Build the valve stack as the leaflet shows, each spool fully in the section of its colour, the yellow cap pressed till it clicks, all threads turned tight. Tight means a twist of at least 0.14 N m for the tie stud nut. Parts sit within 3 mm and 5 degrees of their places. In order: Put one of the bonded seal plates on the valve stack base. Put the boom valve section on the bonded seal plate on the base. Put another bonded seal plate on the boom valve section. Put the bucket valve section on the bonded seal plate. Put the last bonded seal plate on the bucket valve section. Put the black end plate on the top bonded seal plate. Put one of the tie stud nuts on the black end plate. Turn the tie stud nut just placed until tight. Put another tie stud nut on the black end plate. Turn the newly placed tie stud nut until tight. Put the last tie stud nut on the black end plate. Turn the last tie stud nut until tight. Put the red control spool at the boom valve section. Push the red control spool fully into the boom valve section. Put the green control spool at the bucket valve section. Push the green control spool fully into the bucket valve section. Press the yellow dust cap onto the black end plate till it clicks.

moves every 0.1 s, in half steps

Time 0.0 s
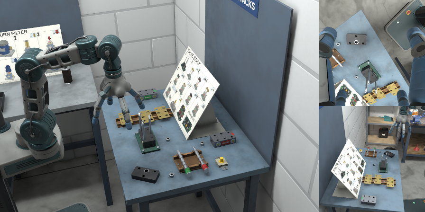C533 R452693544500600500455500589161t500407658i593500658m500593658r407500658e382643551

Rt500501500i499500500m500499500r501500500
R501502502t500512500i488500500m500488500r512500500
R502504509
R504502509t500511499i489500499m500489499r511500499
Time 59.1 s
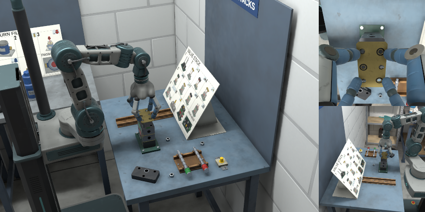C533 R472728594500600500587500450066t500458657i543500657m500543657r458500657e409643565

R500520500
R500526500
R500530500
R502532501
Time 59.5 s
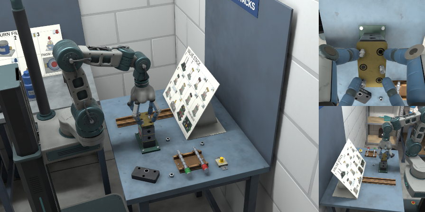C533 R472733594500600500587500450066t500458657i543500657m500543657r458500657e410643566

R502522501
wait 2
Ri486500496m500486496
Rt500505499i491500498m500491498r509500498
Rt500498500i500500499m500500499r500500499
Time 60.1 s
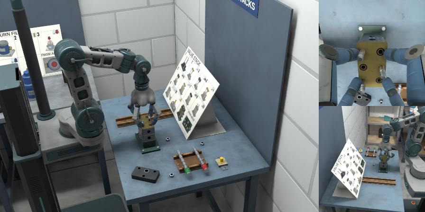C533 R472736594500600500587500450066t500458657i543500657m500543657r458500657e411643567

Rt500494500i506500500m500506500r494500500
Rt500493501i507500501m500507501r493500501
R500500500t500493501m500507501r492500501
Rt500497500i503500500m500503500r496500500
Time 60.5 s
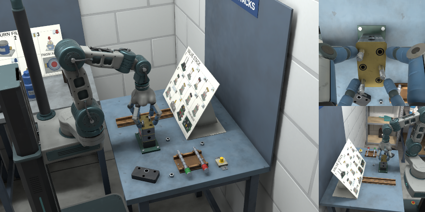C533 R472736594500600500587500450077t500452657i548500658m500548657r452500657e411643567

Rt500499500m500501500r499500500
R500494500t500495500i506500500m500506500r495500500
R498468499500498500500t500493500i508500500m500508500r493500500
R495442495499494498500
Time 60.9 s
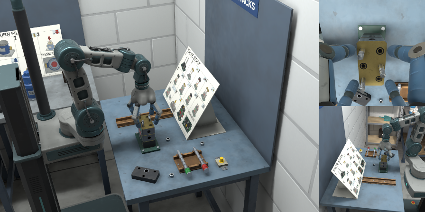C533 R472733594500600500587500450089t500445658i553500658m500554658r446500657e410643566

R475446468496480493500
R457468439495464488500
R448496418493456486500
R454518409490456485500
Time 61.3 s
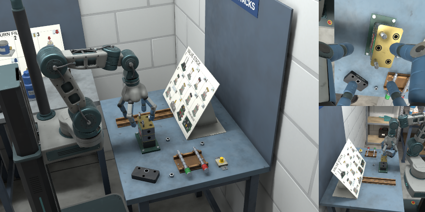C533 R465726583509600498595491471095t500443657i557500657m500557657r443500657e394646558

R467532408488458484500e420506481
R477538407487458486500e433490503
R484544405485456486500
R496548406485456486500e473482530
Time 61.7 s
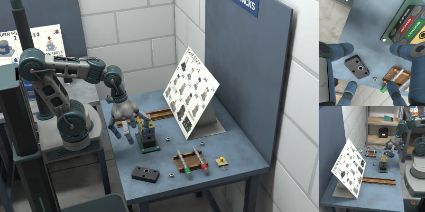C533 R460732566519598495598481499096t500443657i557500657m500557657r443500657e379646558

R508550409483458487500e501478527
R513550412483458487500e526484517
R523552423483462487500
R527550439484468490500
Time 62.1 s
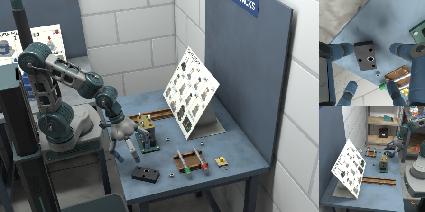C533 R462743547530595491591474531096t500443657i557500657m500557657r443500657e383643562

R520532466489480493500
R509512488
R502502501
hold
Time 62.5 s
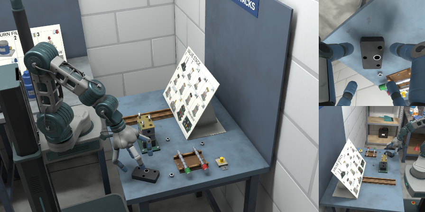C533 R465749540535593489586472544096t500443657i557500657m500557657r443500657e387642561

R506504500501500502500
R522520494507500521500
R540540490512500540500
R542554489514500549500
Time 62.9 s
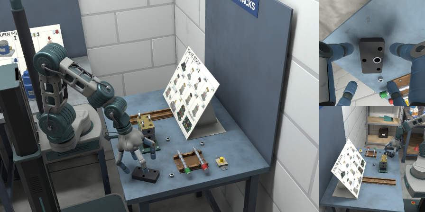C533 R467751540526596493588479543096t500443657i557500657m500557657r443500657e401643558

R529558491513500545500
R512548495507500527500
R504536499t500505500i495500500m500495500r505500500
R500518500
